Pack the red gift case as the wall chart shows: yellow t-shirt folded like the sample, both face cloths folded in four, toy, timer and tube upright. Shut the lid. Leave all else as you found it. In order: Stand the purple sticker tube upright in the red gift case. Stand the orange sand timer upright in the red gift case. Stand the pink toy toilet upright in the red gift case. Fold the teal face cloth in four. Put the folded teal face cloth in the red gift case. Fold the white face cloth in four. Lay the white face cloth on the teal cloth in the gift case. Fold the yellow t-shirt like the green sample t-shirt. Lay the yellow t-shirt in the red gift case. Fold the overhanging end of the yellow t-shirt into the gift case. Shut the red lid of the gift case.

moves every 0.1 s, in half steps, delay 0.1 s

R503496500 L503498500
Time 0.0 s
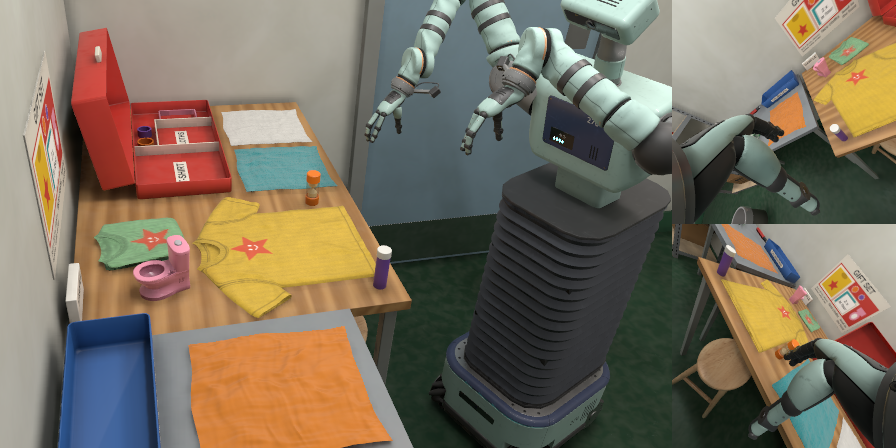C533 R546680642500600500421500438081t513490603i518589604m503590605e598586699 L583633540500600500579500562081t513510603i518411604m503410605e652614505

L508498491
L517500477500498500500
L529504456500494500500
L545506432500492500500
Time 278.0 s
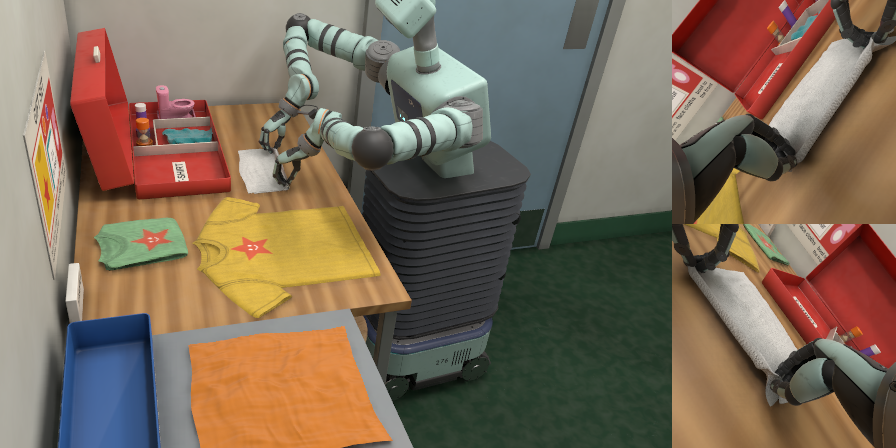C533 R470717682501600500412500453000t514535602i518548604m504548604e483650765 L483717635500600500600500508000t514464602i518453604m504452604e533654568

L503498500
hold
hold
R506498500i499494498 L506496500
R507498501t500503499i499496499m500501500 L507496501t500497499i499504499m500501500
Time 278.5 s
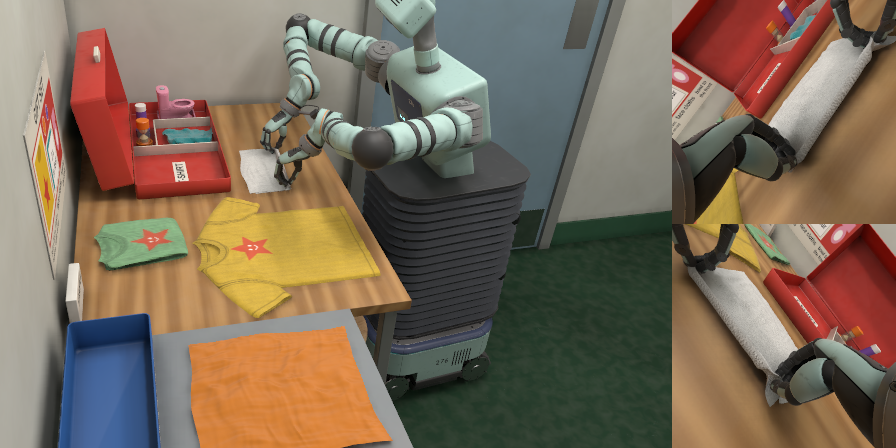C533 R470717682501600500412501453000t514535602i518548604m504548604e483650765 L483717635500600500600500508000t514464602i518453604m504452604e533654568

R507498501t499494501i500503500m500504501 L507498501t499506501i500497500m499495501
R507496501t499491502i500505501 L507498501t499509502i500495501
R508496500t499485502i500511501m500509501 L507498501t499515502i500489501m500490501
R508496500t499492501i500504501m500503501 L507496501t499507502i500496501m500497501
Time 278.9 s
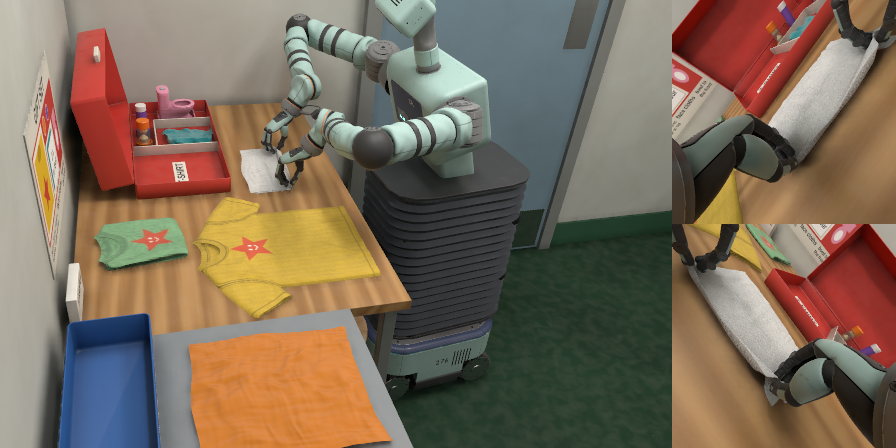C533 R471717683501600500412501453009t513530604i518551605m504552605e483650765 L485717635500600500600500508008t513470604i518450605m503448605e533654568

R507498501t500491500i500507500m500507500 L507496501t500509500i500493500m500494500
R507498501t500498500i500501500m500501500 L507496501t500502500i500498500m500499500
R507496501t500493500i500507500m500507500 L507498501t500507500i500493500m500494500
R507496501t500494500i500506500m500506500 L507498501t500507500i500493500m500494500
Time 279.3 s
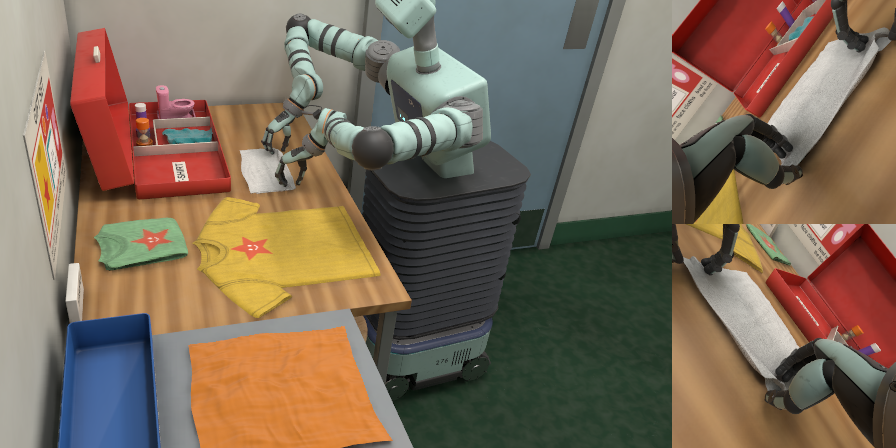C533 R472717683501600500412501453025t513521604i518558605m503558605e483650765 L486717636500600500600500508023t513478604i518443605m503443605e533654568

Lm500494500
Li500497500
hold
hold
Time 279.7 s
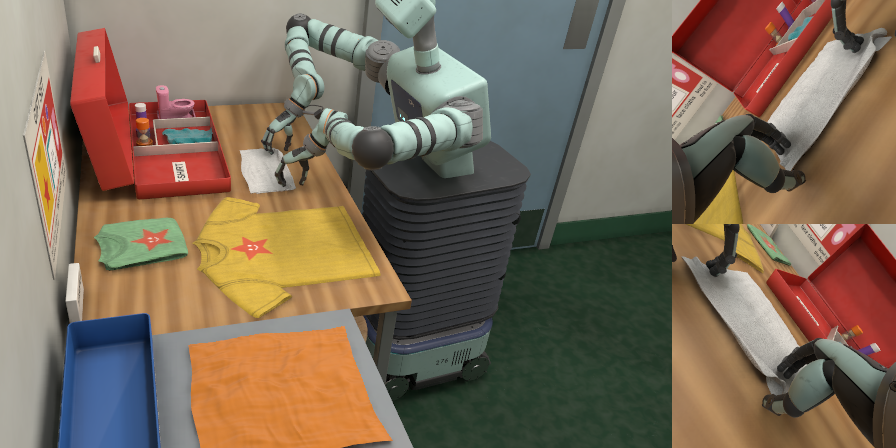C533 R473717683501600500412501453036t513515604i518564605m503564605e483650765 L486717636500600500600500508036t512485604i518436605m503436605e533654568

R503490500t500499500m500501500 L503492500t500501500
R503484500t500497500i500502500m500503500 L503488500t500502500i500498500m500498500
R503472500 L506482500e500484503
R503464500i500503500 L506476500t500502500i500498500m500498500
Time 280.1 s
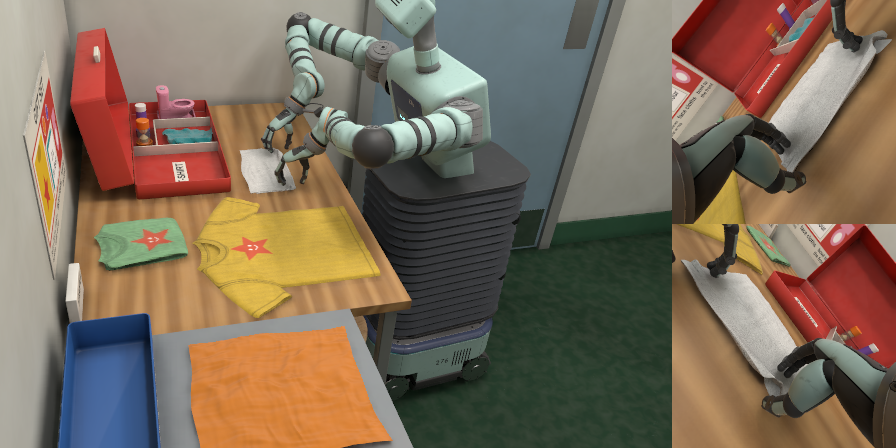C533 R473714683501600500412501453040t513513604i518565605m503566605e484648766 L486715636500600500600500508039t512486604i518435605m503435605e533652569

R504470499500494500500t500498500i500503500m500502500 L503474500t500502500i500498500m500498500
R503478497500488500500t500498500 L503474500t500502500i500498500m500498500
R500486494500478500500 L501476499t500502500
R501492490500468500500t500498500i500501500m500501500 L501478499
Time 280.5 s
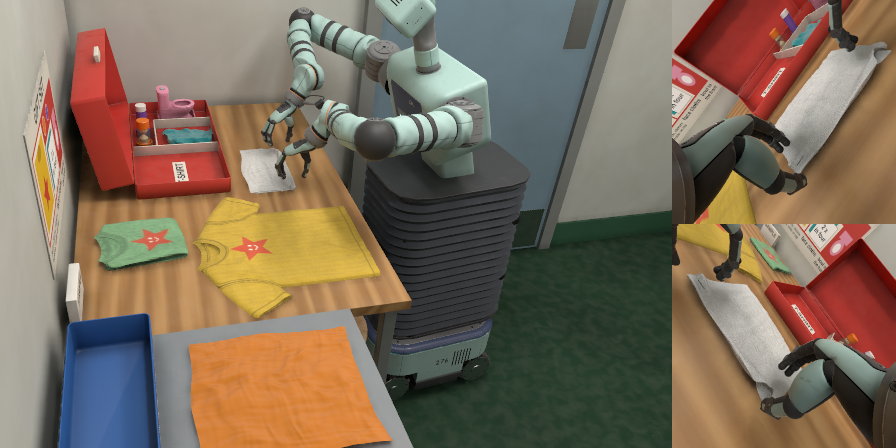C533 R473709683501600500417501444044t512511604i518568605m503568605e486646768 L487710636500600500600500508043t512488604i518433605m503433605e534648568

R500494486500464500500 L503482497
R498494482500464500500i500501500m500501500e500496497 L504482496i500499500
R498494476500464500500 L506482494
R498492473499464501500t500499500i500501500m500501500 L506482491
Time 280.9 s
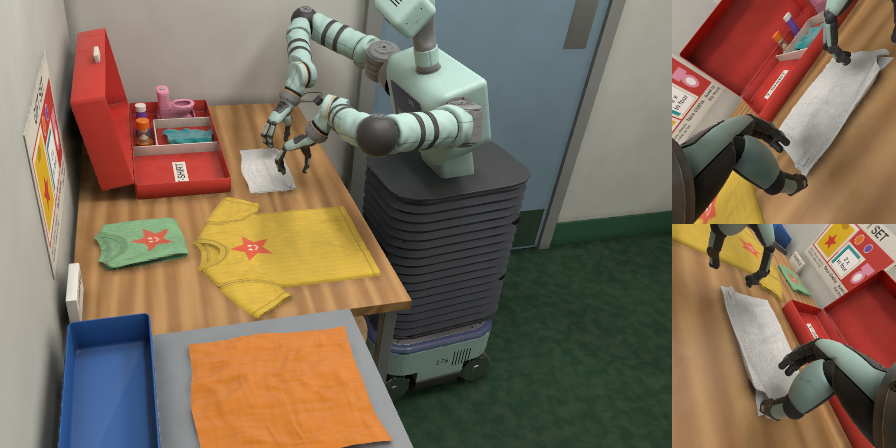C533 R472709679501600501435501424046t512510604i518568605m503569605e486645768 L487706635500600500600500508044t512489604i518432605m503433605e535646567

R498494470499464501500 L506482491
R497496469500464500500i500501500m500501500 L506482489m500499500
R496496467500464500500 L506484486
R496494467500464500500t500499500i500501500m500501500 L508486486
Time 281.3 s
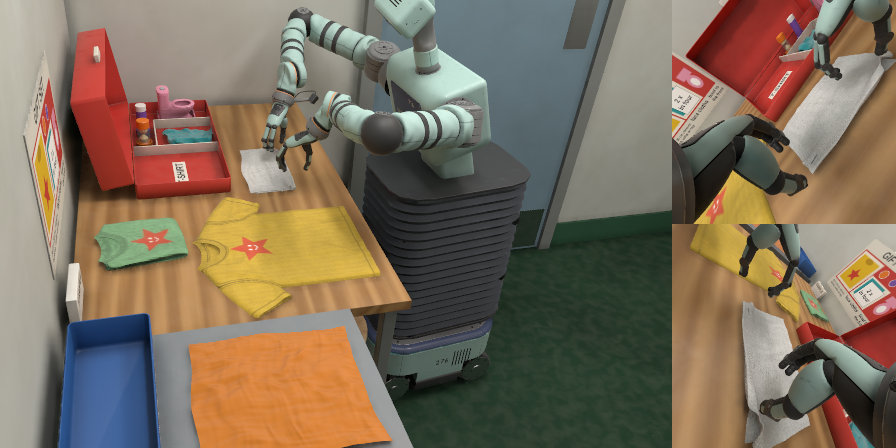C533 R471708672501600500459501409047t512510604i518569605m503569605e483646765 L488703633500600500600500508044t512489604i518432605m503432605e537644565

R496496467500464500500 L507486484
R496496467499464501500t500499500i500501500m500501500 L508486483t500501500
R494496469499464501500 L510486482
R494498472500464500500 L508488480
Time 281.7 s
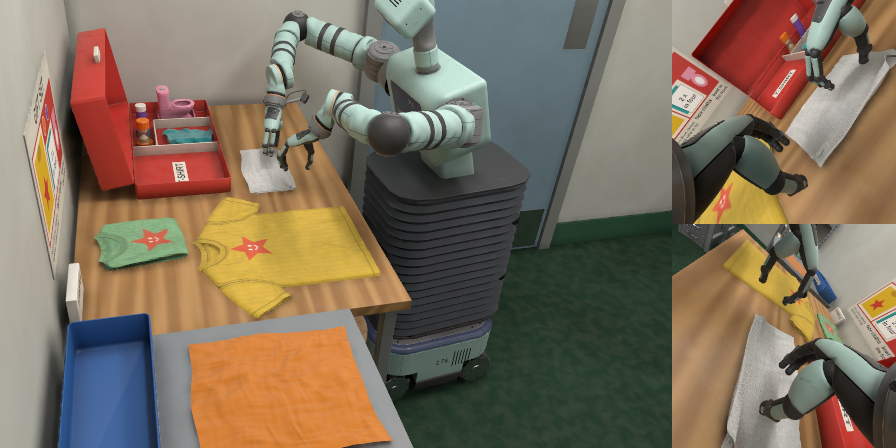C533 R469708665501600500486500401049t512509604i518570605m503570605e480648759 L489701629500600500600500507045t512489604i518432605m503432605e541642562

R494502472500462500500 L507490479
R493508473500462503500 L510492479
R493514473499466501500 L511492477
R494518475500468500500 L510492479
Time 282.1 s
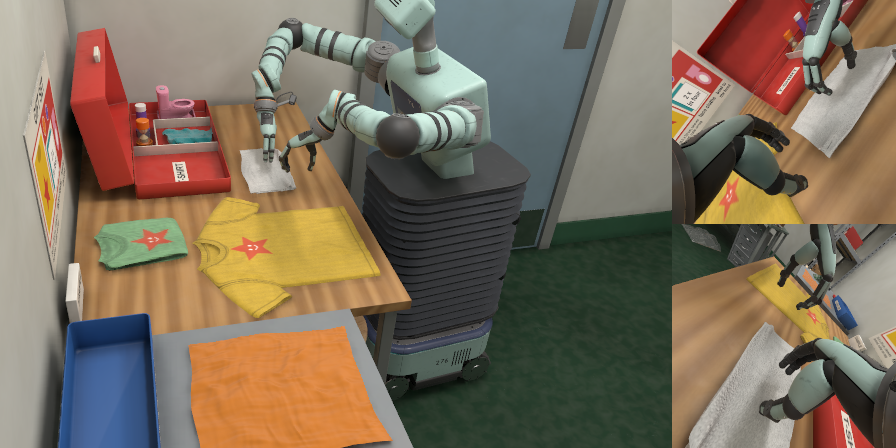C533 R467710658501600500513500401049t512509604i518570605m503570605e476653751 L491699624500600501600500508045t512489604i518432605m503432605e546642559

R496514482500476500500 L507496484
R497508489499484501500 L504498490
L504496496
hold
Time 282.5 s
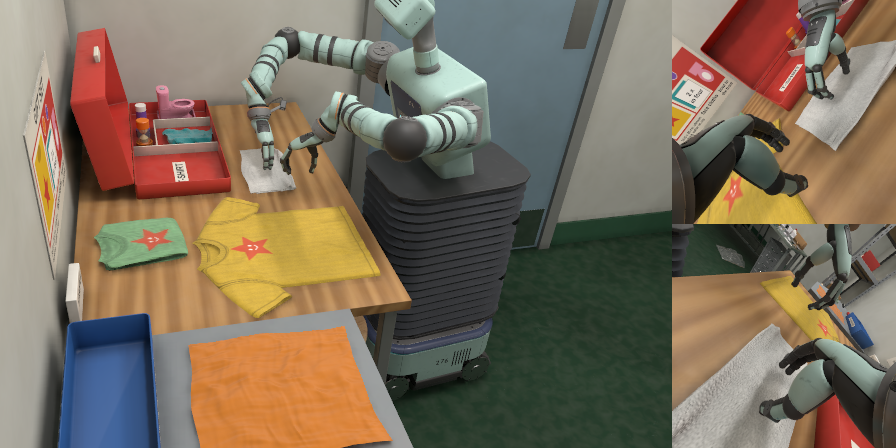C533 R466713655500600500527500404049t512509604i518570605m503570605e475657747 L491699621500600500600500508045t512489604i518432605m503432605e548642557

hold
hold
R501502501
R501506501
R500510503
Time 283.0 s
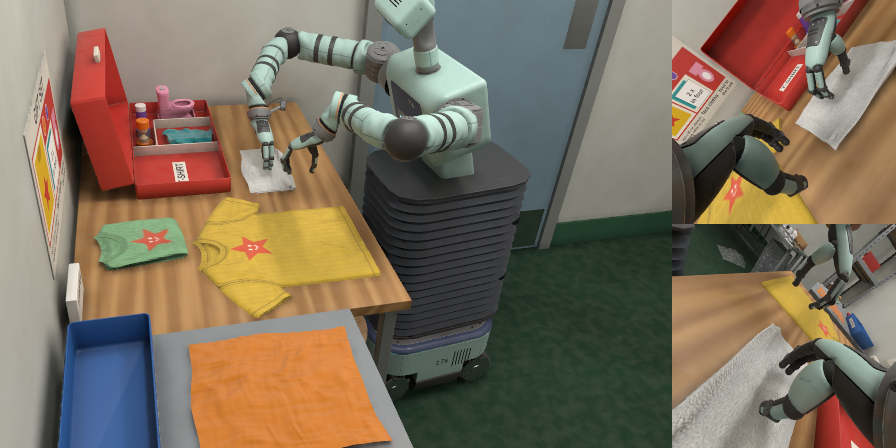C533 R466714656500600500526500403049t512509604i518570605m503570605e475657747 L491699621500600500600500508045t512489604i518432605m503432605e548641557

R500514503
R503514503e499504493
R503512500
R503510500
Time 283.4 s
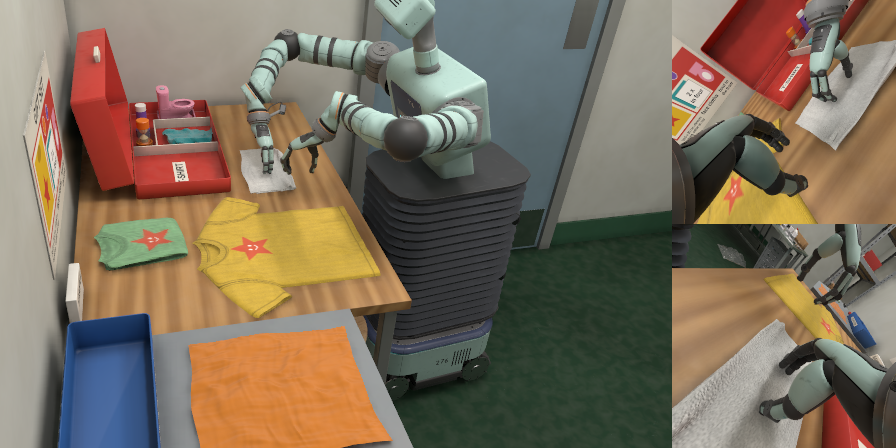C533 R466717656500600500526500404049t512509604i518570605m503570605e475658747 L491699621500600500600500508045t512489604i518432605m503432605e548641557

R503510500
R501504501 L501498501
hold
hold
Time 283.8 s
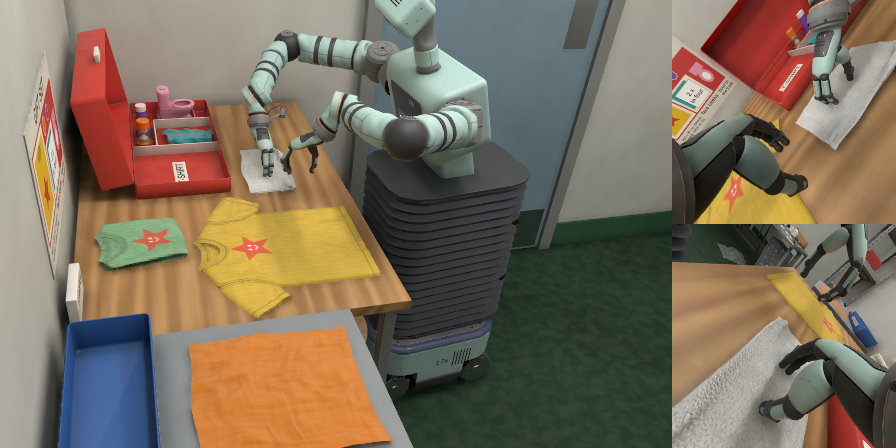C533 R466719656500600500526500403049t512509604i518570605m503571605e475659747 L491699621500600500600500508045t512489604i518432605m503432605e548641557

Rt501499500
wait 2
R503502500t500503500i500498500
Rt500508500i500495500m500498500
Rt501514499i500492500m500496500
Rt501515498i500491499m500495499
Rt501513498i500491499m500494499
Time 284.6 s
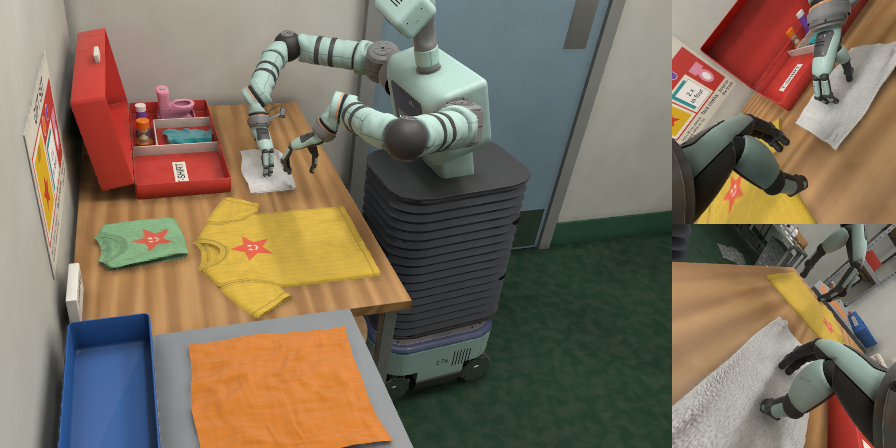C533 R466719656500600500526500403039t513516604i518566605m503568605e475659747 L491699621500600500600500508045t512489604i518432605m503432605e548642557

Rt500509499i500492499m500494500
R501500501t500507499i500492499m500495500
Rt500503500i500495500
Rt500505499i500494499m500495500
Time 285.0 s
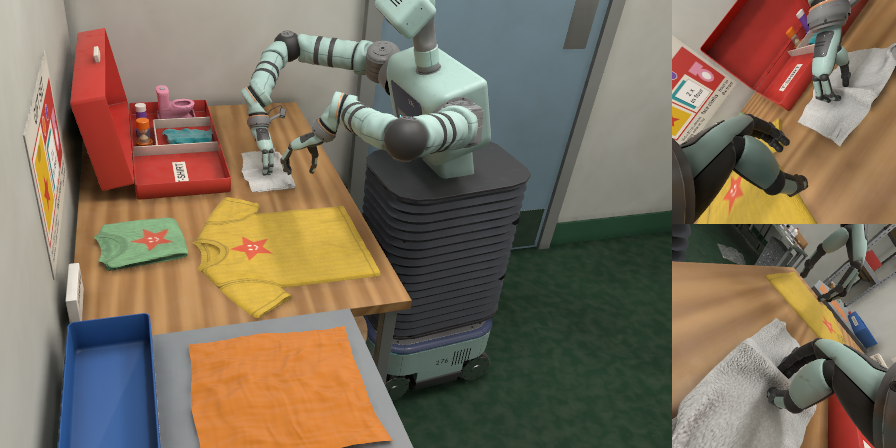C533 R466719656500600500526500403020t513527603i518558604m504562604e475659747 L491699621500600500600500508045t512489604i518432605m503432605e548642557

Rt500502500i500496500
Rt500505499i500494499m500496500
Rt500505499m500497500
Rt500506499i499495499m500496500
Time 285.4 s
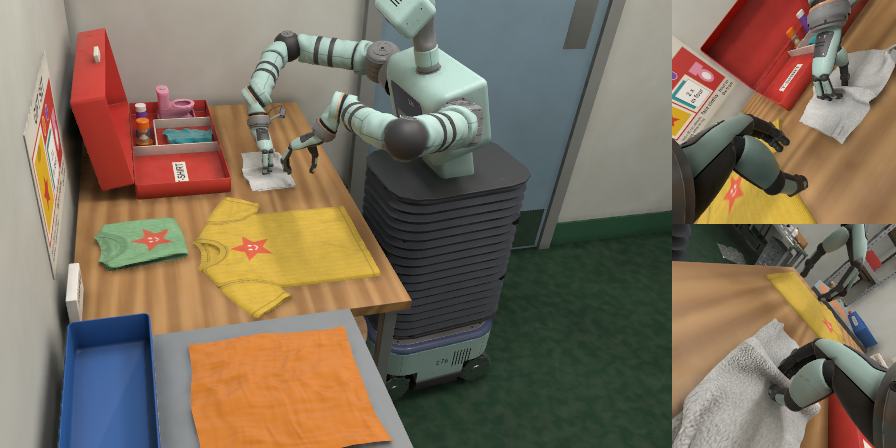C533 R466719656500600500526500403013t513530602i518553604m504557604e475659747 L491699621500600500600500508045t512489604i518432605m503432605e548641557

hold
Rt500504499i500497500m500497500
Rt500504499i500497500m500497500
Ri500496500m500497500
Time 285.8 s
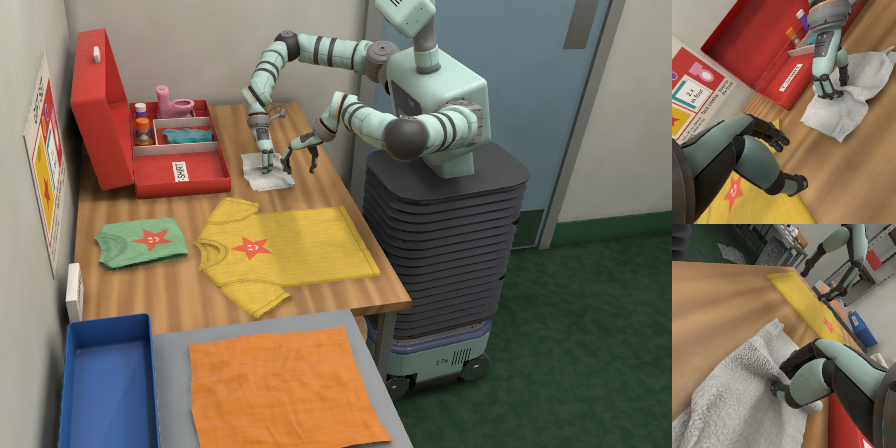C533 R466719656500600500526500403005t514534602i517550604m504554604e475659747 L491699621500600500600500508045t512489604i518432605m503432605e548641557

Rt500504499i500496499m500497500
Rt500504499i500496499
Rt500505499i500495499m500497500
hold
Rt500506498m500497499
Ri500494498
Rt500507498m500497499
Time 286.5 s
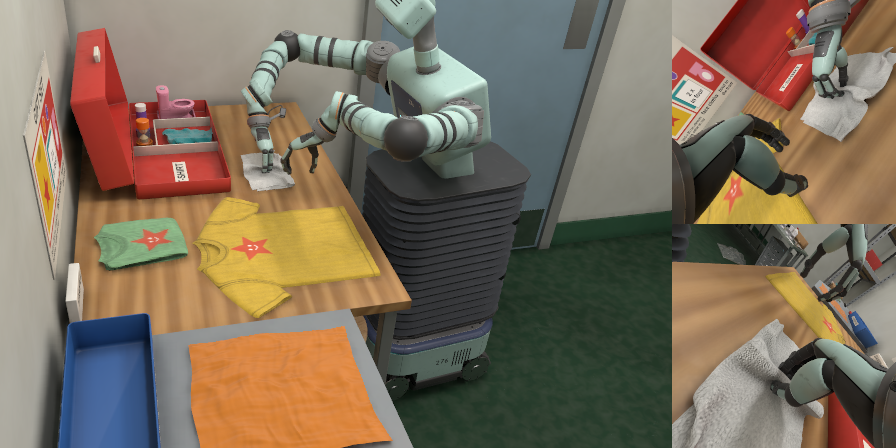C533 R466719656500600500526500403001t514535602i517548604m503550604e475659747 L491699621500600500600500508045t512489604i518432605m503432605e548642557

hold
hold
Ri499494498m500497499
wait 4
R501496501
R501490501
R501480501
R503470500t501507497i500494498
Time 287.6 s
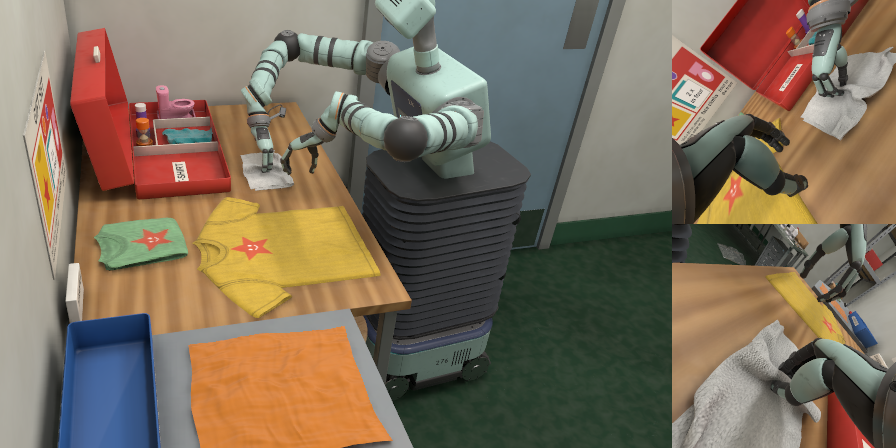C533 R466718656500600500526500403001t513535603i517548604m503549604e475658747 L491699621500600500600500508045t512489604i518432605m503432605e548641557

R503464500
R500460500
R500458500
R501460501
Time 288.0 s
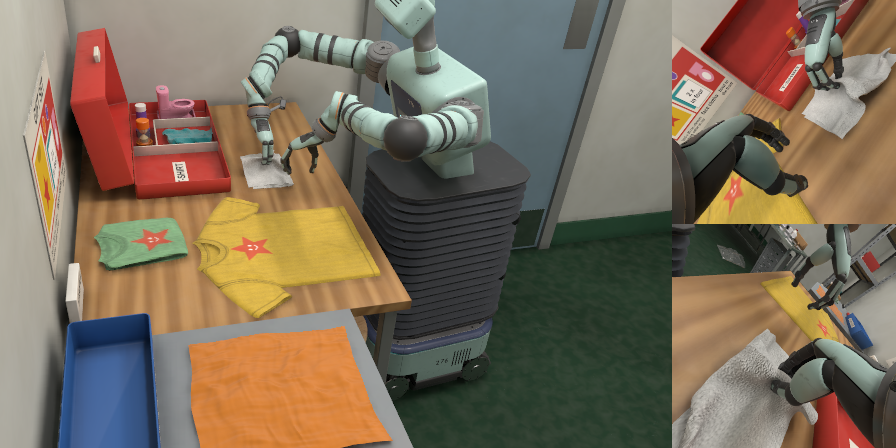C533 R466710656500600500526500403001t514535602i518548604m503549604e475654748 L491699621500600500600500508045t512489604i518432605m503432605e548641557

R503458500
R503456500503502500500
R501450501501504499500
R500446503500504500500
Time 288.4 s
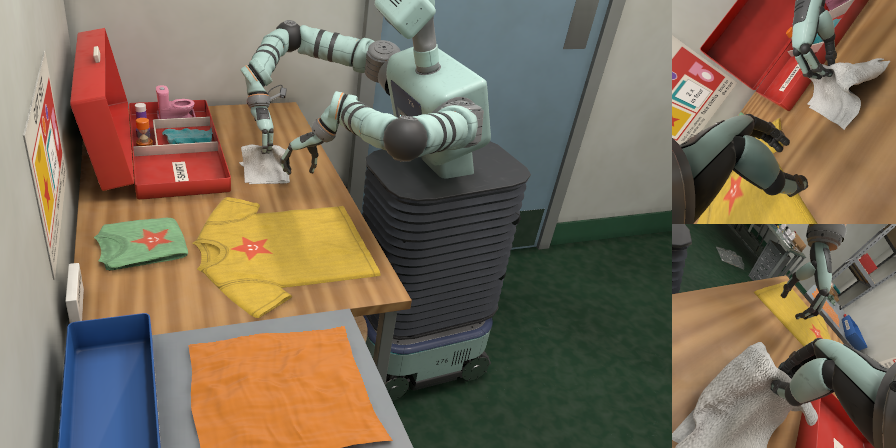C533 R466701656500600501525501403001t514535602i518548604m503549604e476649748 L491699621500600500600500508045t512489604i518432605m503432605e548641557

R500444503500504500500
R501448504500506500500
R500456506500506500500e506476503
R497464506500506500500
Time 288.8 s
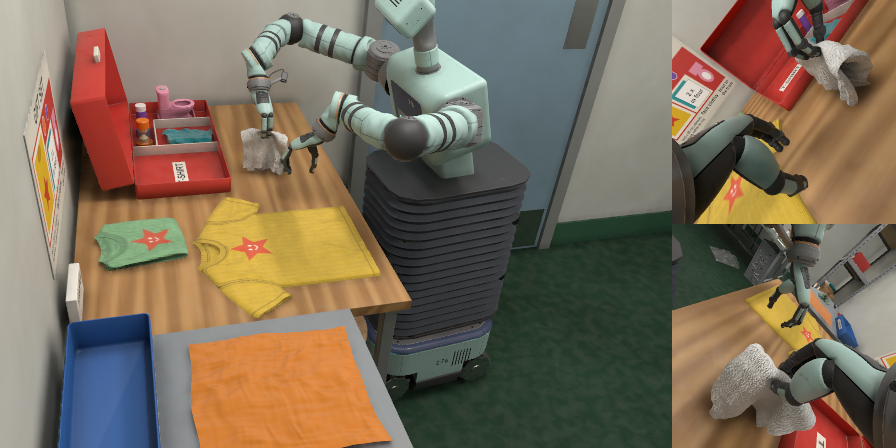C533 R465690657500600501521501402001t514535602i518548604m503549604e477644749 L491699621500600500600500508045t512489604i518432605m503432605e548641557

R497476509500514500500
R496484513500524500500
R492486517500528500500
R490488521500528500500
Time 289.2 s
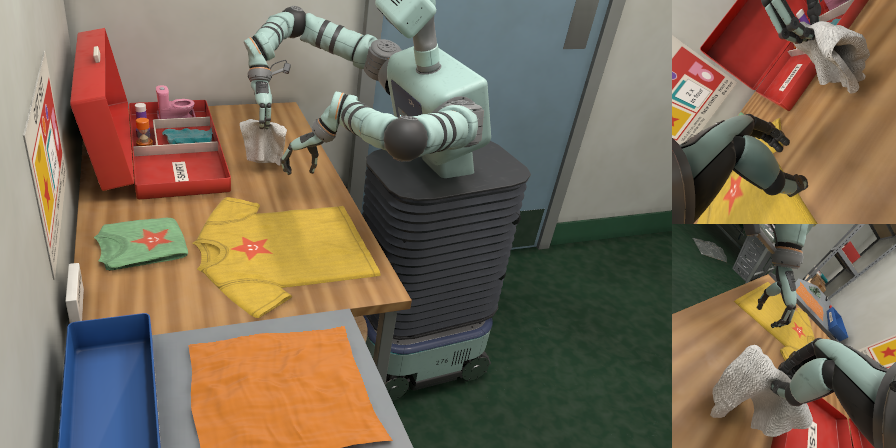C533 R464685659501600501508501400001t513535602i518548604m503549604e479640753 L491699621500600500600499508045t512489604i518432605m503432605e548641557

R490490527500528500500
R489488531500528500500
R486488534501528501500
R485492535501528501500
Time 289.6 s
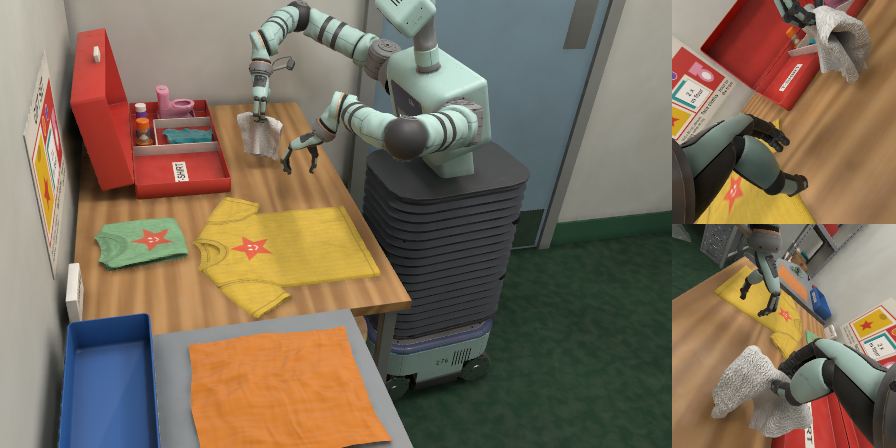C533 R461683665501600500486501401001t513535602i518548604m503549604e483637760 L491699621500600500600500508045t512489604i518432605m503432605e548641557

R483492537500528500500
R482492535500528500500
R482494535500528500500
R485494535501528501500
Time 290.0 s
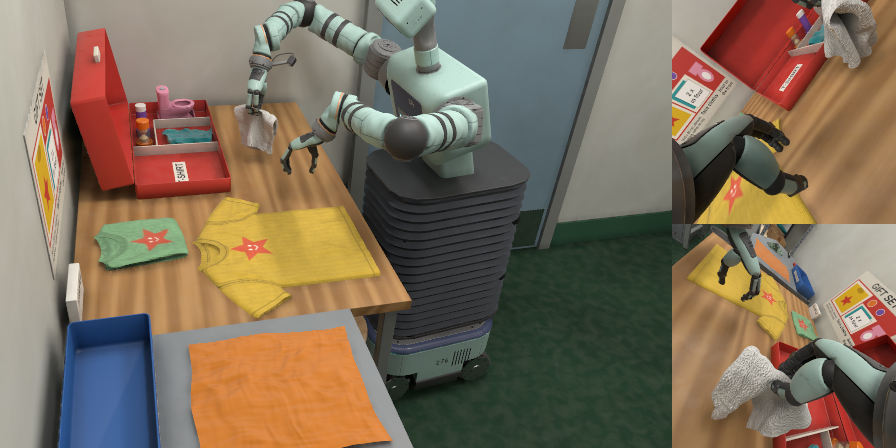C533 R457682673501600500465501406000t513535602i518548604m503549604e487636766 L491699621500600500600500508045t512489604i518432605m503432605e548641557

R485496533501528501500
R485498530500528500500
R485498530500528500500
R485496530501528501500
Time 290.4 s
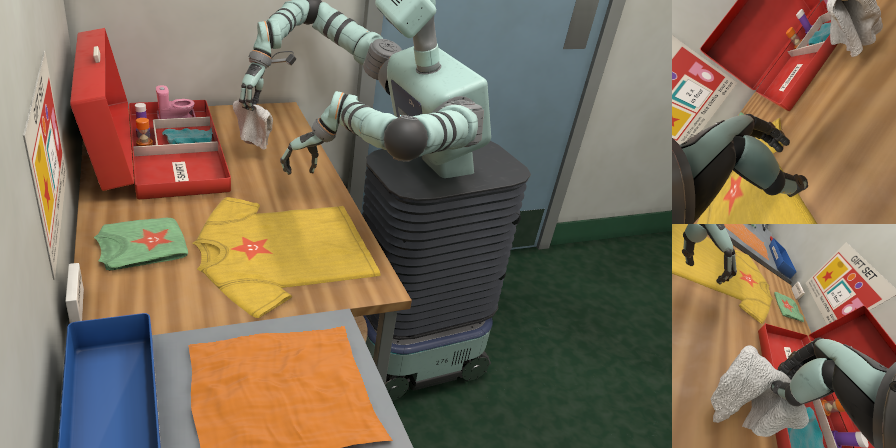C533 R453682680501600500445501416000t513535602i518548604m503549604e490635770 L491699621500600500600500508045t512489604i518432605m503432605e548641557

R485496530501528501500
R486498528500528500500
R485498530500528500500
R485498530500528500500e507494504
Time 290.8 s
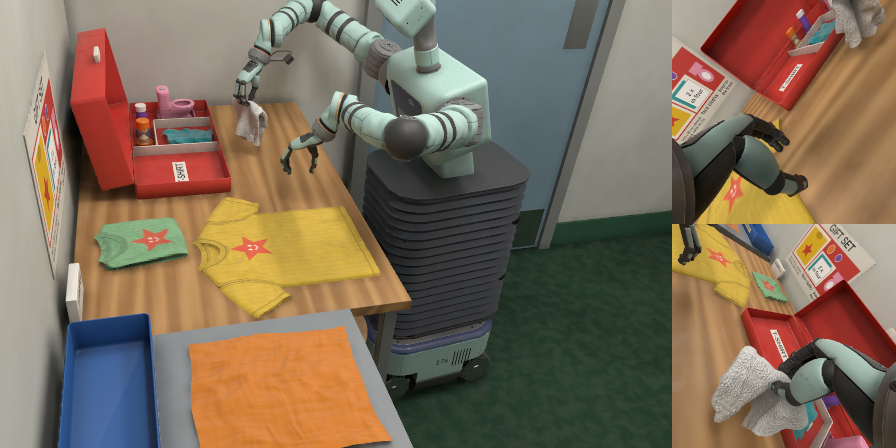C533 R449683687501600500429501430000t513535602i518548604m503549604e493635773 L491699621500600500600500508045t512489604i518432605m503432605e548641557

R485500530501528501500e506494503
R485500530501528501500e504498504
R482498530500528500500
R482500530500528500500
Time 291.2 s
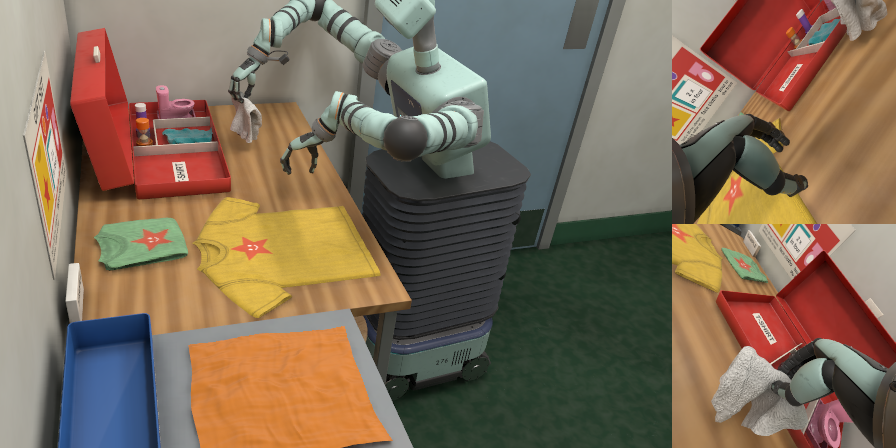C533 R445683694501600500415501447000t513535602i518548604m503549604e495634775 L491699621500600500600500508045t512489604i518432605m503432605e548641557

R482500530501528501500
R480500528501526501500
R473504524500520500500
R468510521500514500500
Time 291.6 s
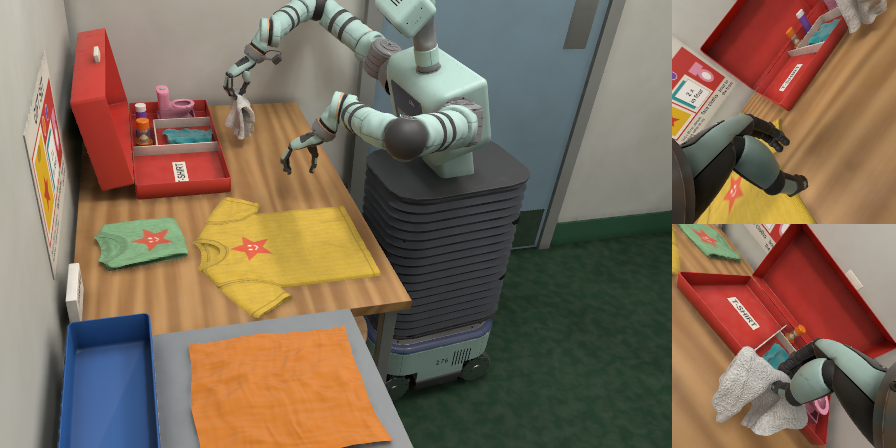C533 R440684700501600500406501465000t513535602i518548604m503549604e495634775 L491699621500600500600500508045t512489604i518432605m503432605e548641557

R465514513500508500500
R463514506501506501500
R465512499
R466512492
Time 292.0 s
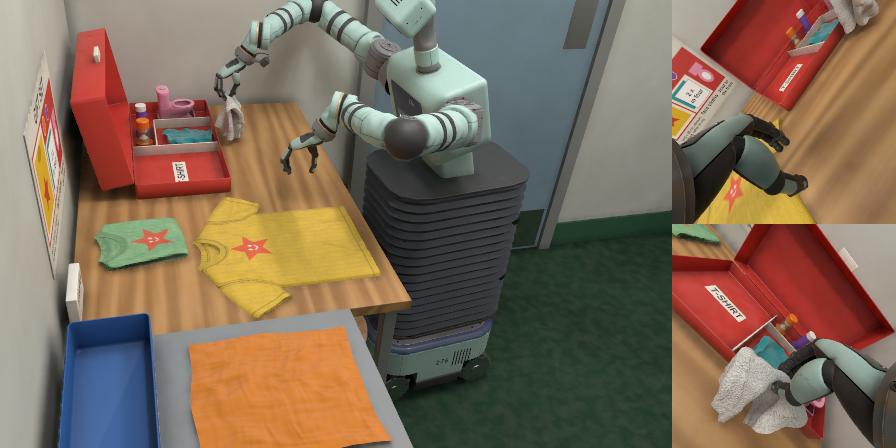C533 R431688703501600500404501472000t513536602i518548604m503549604e492636773 L491699621500600500600500508045t512489604i518432605m503432605e548641557

R470514490
R472518489
R473522490
R473522490
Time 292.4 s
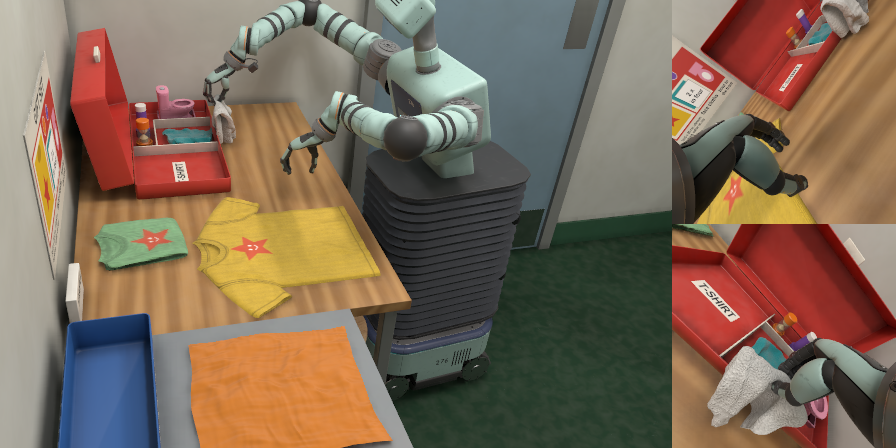C533 R424692701501600501404501472000t513536602i518548604m503549604e488638768 L491699621500600500600500508045t512489604i518432605m503432605e548641557

R472522492
R472520492
R473518490e481508473
R473518490
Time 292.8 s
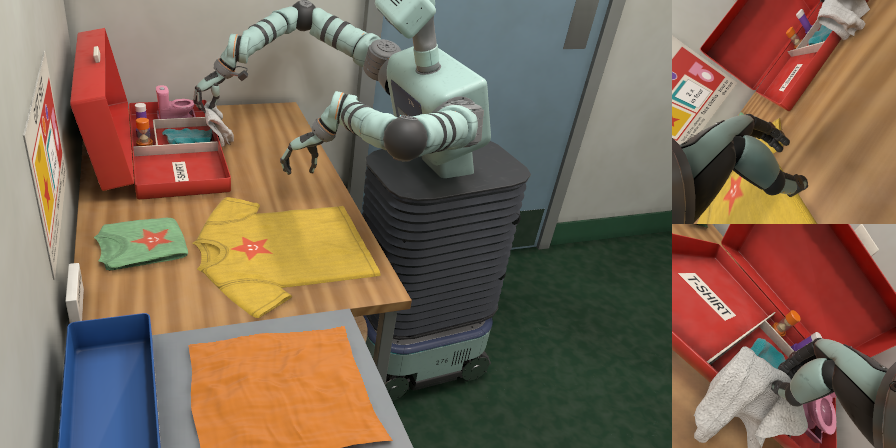C533 R417698699501600501404501471000t513536602i518548604m503549604e484640763 L491699621500600500600500508045t512489604i518432605m503432605e548641557

R473516490
R474516492
R479510493
R487506496
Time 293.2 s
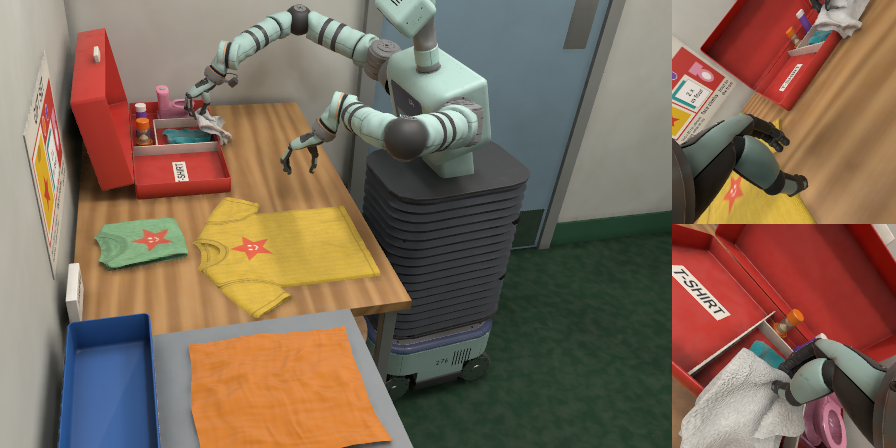C533 R410702697501600501404501472000t513536602i518548604m503549604e481643759 L491699621500600500600500508045t512489604i518432605m503432605e548641557

hold
hold
hold
hold
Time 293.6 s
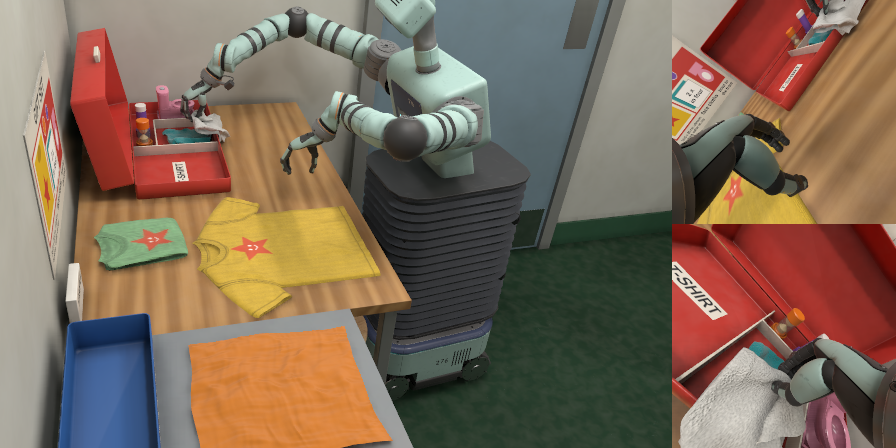C533 R409703697501600501404501472000t513536602i518548604m503549604e481643758 L491699621500600500600500508045t512489604i518432605m503432605e548641557

hold
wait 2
R499498499
R493500496
R484502493
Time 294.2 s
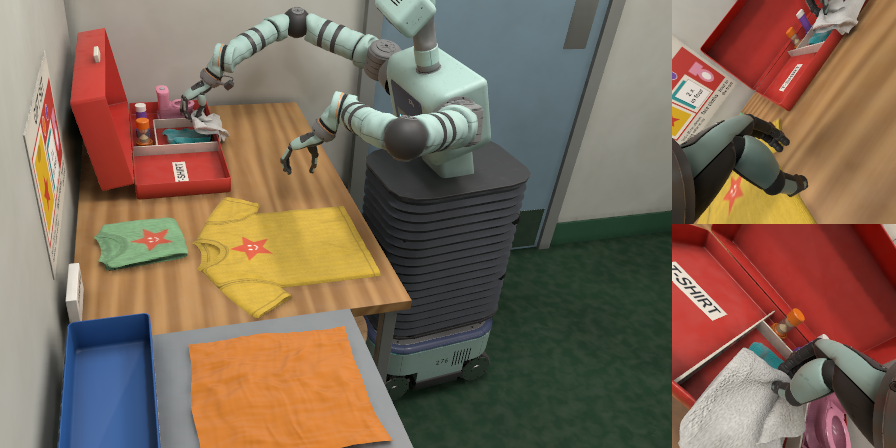C533 R408703696501600501404501471000t513536602i518548604m503549604e480644757 L491699621500600500600500508045t512489604i518432605m503432605e548641557

R479504493
R476508493
R474508492499502501500
R477508492
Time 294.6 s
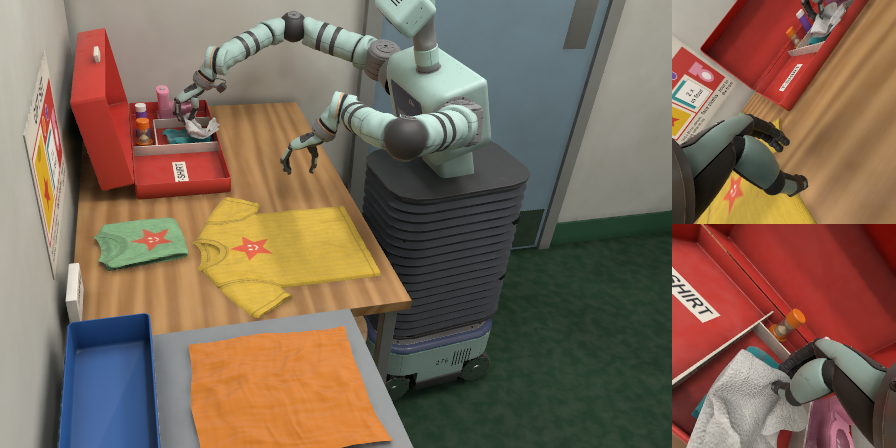C533 R402706695501600500404501472000t513536602i518548604m503549604e477646752 L491699621500600500600500508045t512489604i518432605m503432605e548641557

R477508492
R477508494
R479508493
R480508492
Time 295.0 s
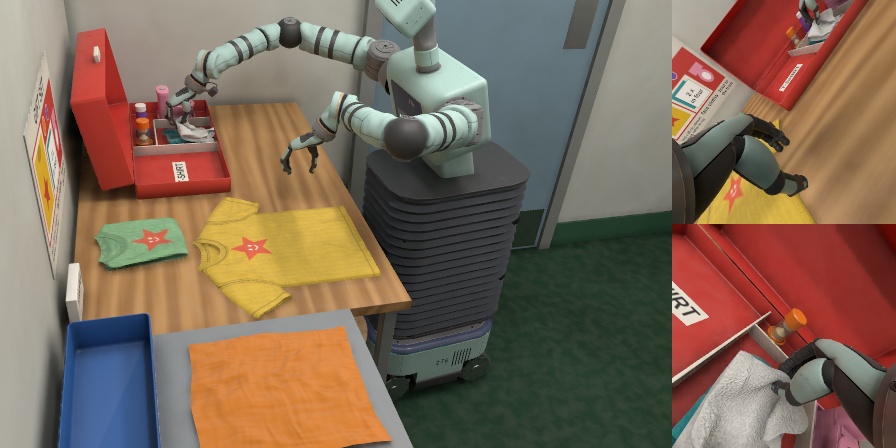C533 R397708693501600500404501472000t513536602i518548604m503549604e475650747 L491699621500600500600500508045t512489604i518432605m503432605e548641557

R480508492
R482510493
R484510496
R489506497
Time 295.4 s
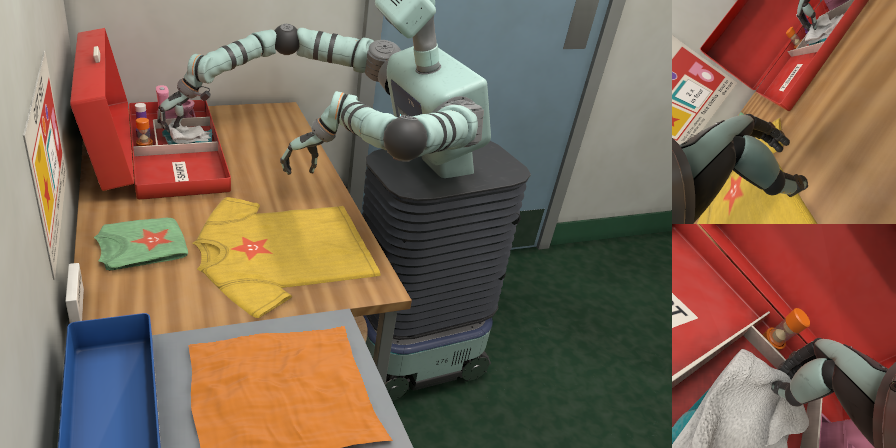C533 R392711692501600500404501472000t513536602i518548604m503549604e474653742 L491699621500600500600500508045t512489604i518432605m503432605e548641557

hold
R500498500
hold
hold
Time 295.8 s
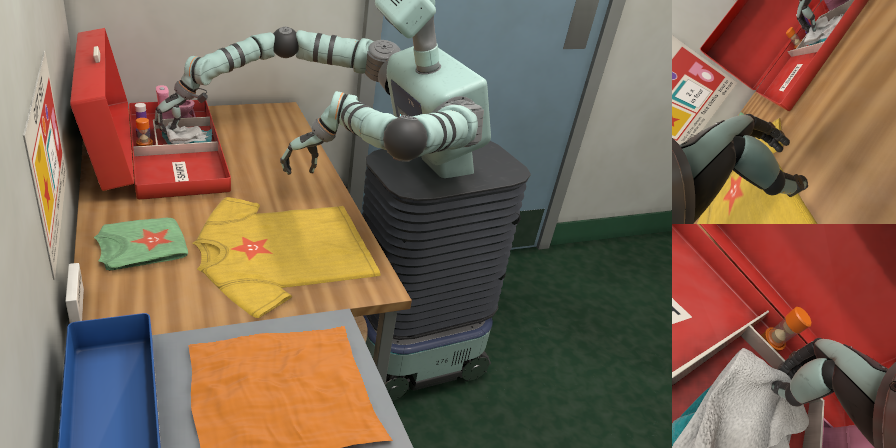C533 R391712691500600500404500472000t513536602i518548604m503549604e473654741 L491699621500600500600500508045t512489604i518432605m503432605e548641557

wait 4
R506496500t501504499i500496499m500499500
Rt500497501i500501500m500502501
Rt500491502i500504501m500504501
Rt500491502i500505501
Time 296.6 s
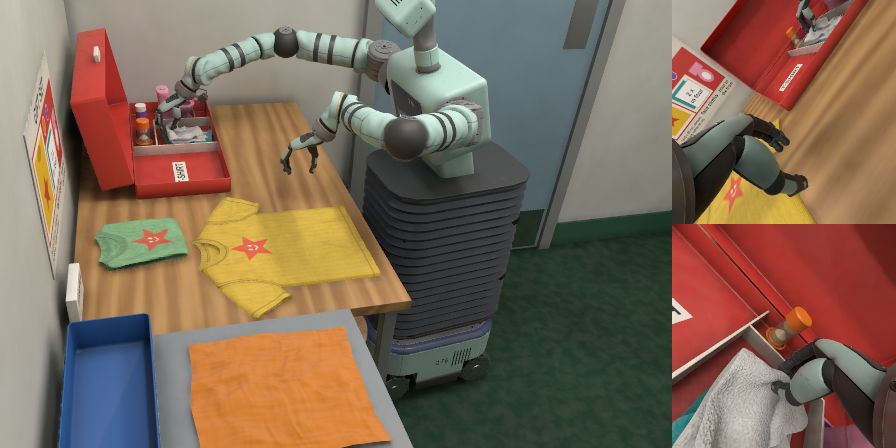C533 R391712691500600500404500472002t512534603i518548604m503550605e473654741 L491699621500600500600500508045t512489604i518432605m503432605e548641557

Rt500492502
Ri500503500m500502500
R506496500t500496500i500503500m500503500
R507496501t500499500i500502500m500501500
